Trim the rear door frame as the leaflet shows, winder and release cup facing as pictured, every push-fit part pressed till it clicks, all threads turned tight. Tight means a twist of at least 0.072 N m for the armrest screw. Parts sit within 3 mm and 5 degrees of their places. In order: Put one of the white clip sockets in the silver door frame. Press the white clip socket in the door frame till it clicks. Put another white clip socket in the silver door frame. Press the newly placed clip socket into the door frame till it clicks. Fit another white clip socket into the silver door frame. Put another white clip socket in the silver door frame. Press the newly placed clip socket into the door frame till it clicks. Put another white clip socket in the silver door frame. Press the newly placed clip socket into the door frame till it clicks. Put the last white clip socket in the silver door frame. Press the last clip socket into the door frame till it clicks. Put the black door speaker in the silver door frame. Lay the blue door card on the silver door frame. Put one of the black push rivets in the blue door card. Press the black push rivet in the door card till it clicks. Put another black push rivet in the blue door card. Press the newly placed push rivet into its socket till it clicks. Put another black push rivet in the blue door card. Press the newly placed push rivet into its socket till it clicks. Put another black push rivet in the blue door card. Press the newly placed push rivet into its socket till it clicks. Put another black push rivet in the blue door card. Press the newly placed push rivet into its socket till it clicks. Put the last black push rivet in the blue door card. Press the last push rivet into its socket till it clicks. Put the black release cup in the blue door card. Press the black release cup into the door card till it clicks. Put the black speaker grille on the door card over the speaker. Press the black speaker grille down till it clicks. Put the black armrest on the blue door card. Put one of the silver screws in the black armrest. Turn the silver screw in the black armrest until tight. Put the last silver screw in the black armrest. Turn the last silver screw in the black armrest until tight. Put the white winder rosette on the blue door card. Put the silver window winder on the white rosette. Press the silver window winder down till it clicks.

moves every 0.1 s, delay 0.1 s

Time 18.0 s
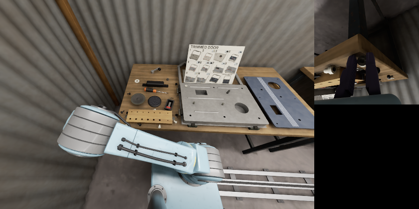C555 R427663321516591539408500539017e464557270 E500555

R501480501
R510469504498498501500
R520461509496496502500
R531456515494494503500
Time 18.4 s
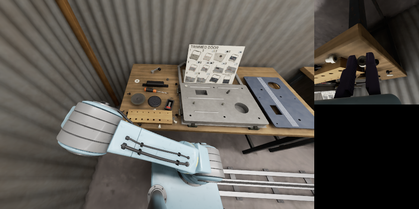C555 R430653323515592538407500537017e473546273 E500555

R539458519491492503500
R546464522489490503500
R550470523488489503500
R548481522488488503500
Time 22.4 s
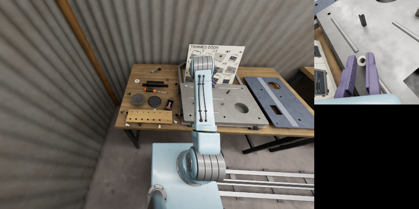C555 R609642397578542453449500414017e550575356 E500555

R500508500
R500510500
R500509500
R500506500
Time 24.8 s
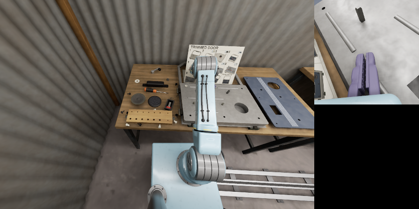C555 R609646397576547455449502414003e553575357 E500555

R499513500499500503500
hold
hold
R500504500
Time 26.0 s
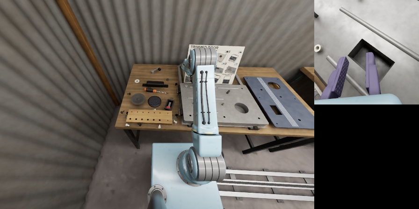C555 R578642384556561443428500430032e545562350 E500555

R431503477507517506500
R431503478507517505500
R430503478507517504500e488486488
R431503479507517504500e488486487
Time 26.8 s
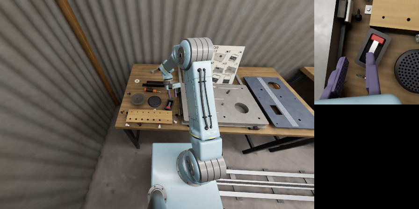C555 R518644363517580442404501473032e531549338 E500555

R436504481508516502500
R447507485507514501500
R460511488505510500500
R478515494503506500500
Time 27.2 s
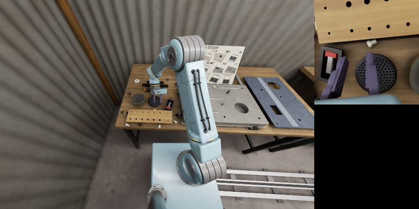C555 R491647355503586449400500495032e519545332 E500555

R491515498
R499509500
R500503500
hold
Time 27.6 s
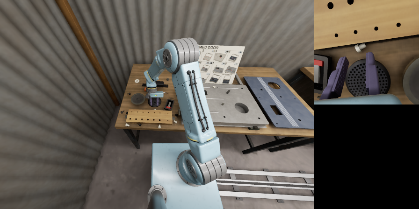C555 R489651354501587450400500498032e518547333 E500555

hold
R500505496500499500500
R500510493500498500500
R499513492500498500500
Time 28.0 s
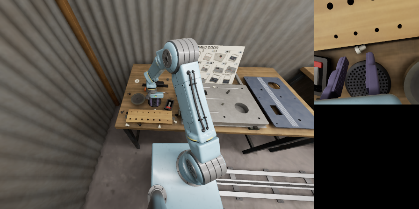C555 R489653352502587450400500496032e517548333 E500555

R499513492500497501500
R500510494
R500508498
R500510500
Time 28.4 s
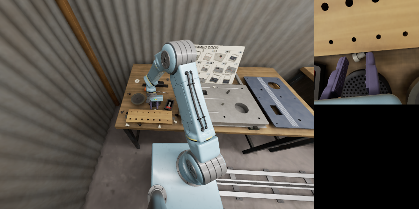C555 R489658350503586450400499494032e516549334 E500555

R500512500
R500512500
R500515500501500499500
hold
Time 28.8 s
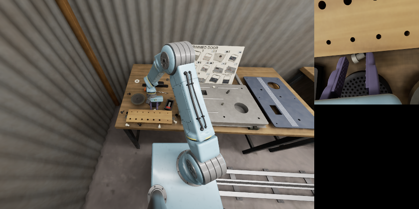C555 R489659351502586449400499494032e515551336 E500555

R500515500502500499468
hold
hold
hold
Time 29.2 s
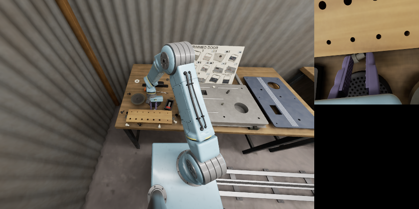C555 R489659351502586449400499494017e515551336 E500555

hold
hold
hold
hold
R500512500502500499515
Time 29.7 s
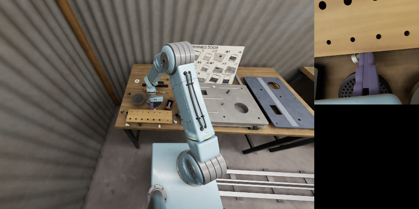C555 R489659351502586448400499494000e515551336 E500555

R500508500502500499532
R500505500
R500501500
R500497502502501500500
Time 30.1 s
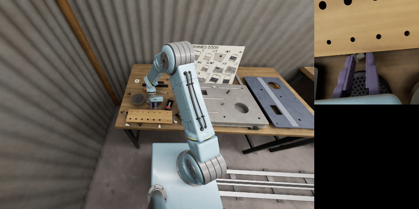C555 R489659350503586449400500494032e516551335 E500555

R500492505
R501486507501502500500
R501483508501503500500
R501486507
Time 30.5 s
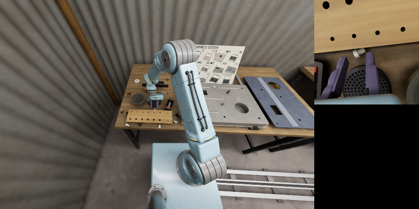C555 R489654352502587450400500496032e517549334 E500555

R500492505500501500500
hold
R500499500
hold
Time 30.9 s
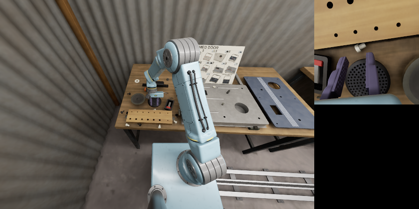C555 R489651354501587450400500498032e518547333 E500555

hold
R500498500
R500496500501500500500
R500492500506499500500
R499490500511498500500
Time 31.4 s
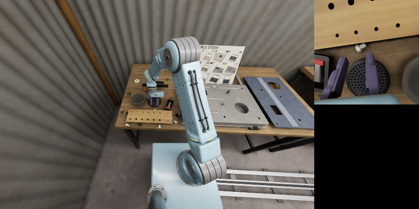C555 R489649354501589453400500497032e518545330 E500555

R499493499516498500500
R500500499517498500500
R499508499512498500500
R500514500
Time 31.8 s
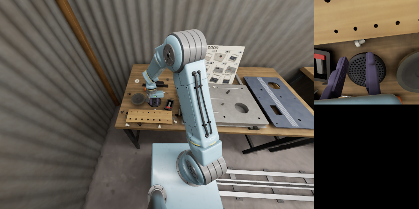C555 R489648354501596472400500494032e518539324 E500555

R500511500
hold
R500500500
hold
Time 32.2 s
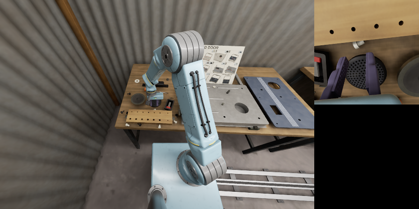C555 R489652353502597474400500494032e516539324 E500555

hold
hold
R501506497507502500500
R501511495515503500500
R501512493518503500500
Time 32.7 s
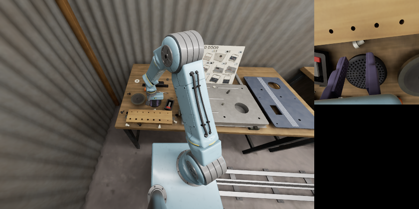C555 R489654353501598481400500496032e515538321 E500555

R501511494517503500500
R501510497510502500500
R500509499
R500512500
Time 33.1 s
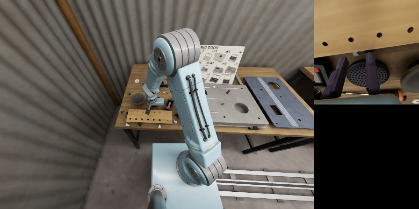C555 R490658351500600500400500499032e511536317 E500555

R500515499
R500512500
R500508500
hold
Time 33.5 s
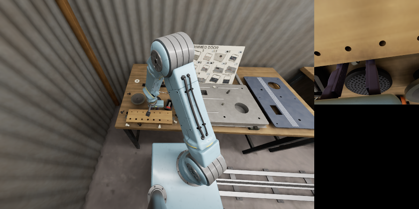C555 R490663351500600500400500499032e509540320 E500555

R500501500
hold
R500500500500500500468
R500500500
hold
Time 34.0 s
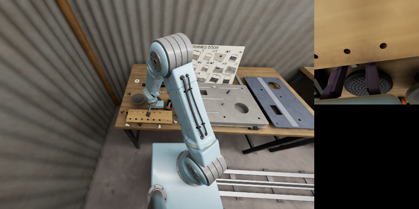C555 R490664351500600500400500499029e509540320 E500555

hold
hold
hold
hold
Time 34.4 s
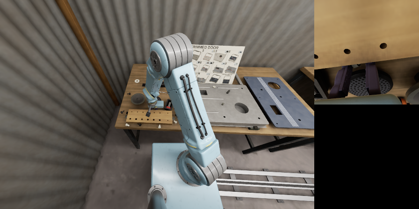C555 R490664351500600500400500499023e509540320 E500555

hold
R500492500
R501483502
R505475509500503500500
R510472519500507500500
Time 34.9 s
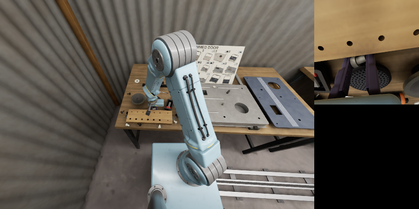C555 R491657353500600500400500501023e512536317 E500555

R519477534500514500500
R526487547500521500500
R528499553499524500500
R527508550500524500500
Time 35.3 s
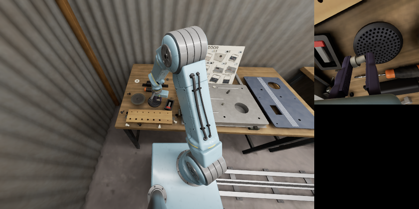C555 R500651371500600499404500529023e517538322 E500555

R524516543501520500500
R519520534500514500500
R511518519500507500500
R504515507
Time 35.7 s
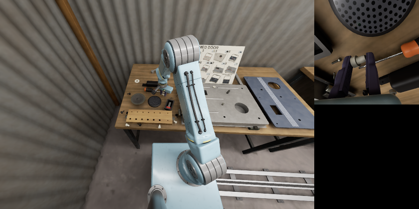C555 R507658386500600499413500549023e518546331 E500555

R500512501
R499511499
R500508499
R500505500
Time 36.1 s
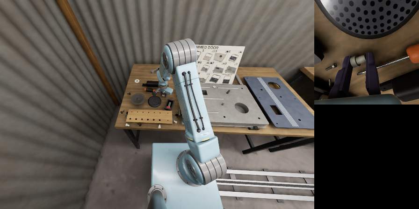C555 R508663386500600500413500549023e518550335 E500555

hold
R500501500
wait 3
R499500500
R499500500500500500510
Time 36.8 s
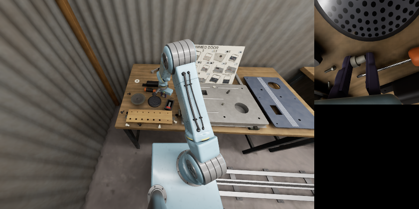C555 R508664386500600500413500549023e517550336 E500555

R499500501500500500503
R499501501500500500504
hold
hold
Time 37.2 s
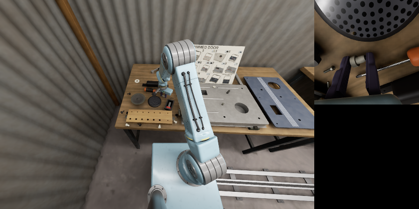C555 R507664387500600500413500549031e517551336 E500555

hold
hold
hold
R500494500
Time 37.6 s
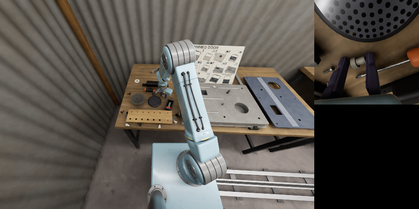C555 R507664387500600500413500549031e517551336 E500555

R500486500500499500500
R502471499501490500500
R504458498503479499500
R506453496504471499500
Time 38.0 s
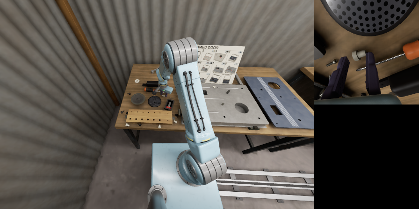C555 R508655386500600501408500540031e521543330 E500555

R506459495504467499493
R506473497504466499500
R504485497504465500500
R503494497504465501500
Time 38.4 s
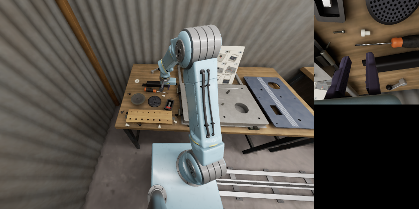C555 R510640385500600507400500498024e527536323 E500555

R503498497504466501500
R503500497504466502500
R503502497504467503500
R504504497504467503500
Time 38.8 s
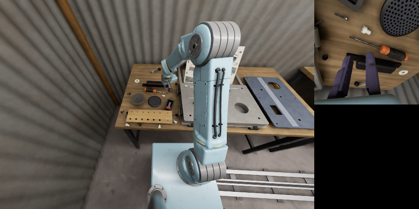C555 R511639384493599511415500447024e537533322 E500555

R503505496503468503500
R504507495502471503500
R504510495502473503500
R503515497502479503500
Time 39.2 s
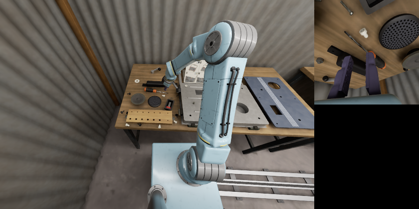C555 R513642382482598509454500411024e550535326 E500555

R502520498501486502500
R501520498500494501500
R500517499
R500510500500500500500
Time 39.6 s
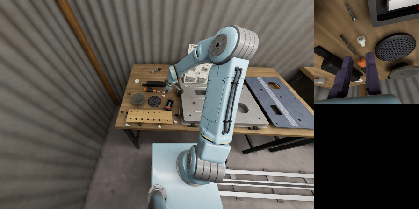C555 R514650381479597506470500405024e554540331 E500555

hold
hold
R500500500
R500501500
R499507501
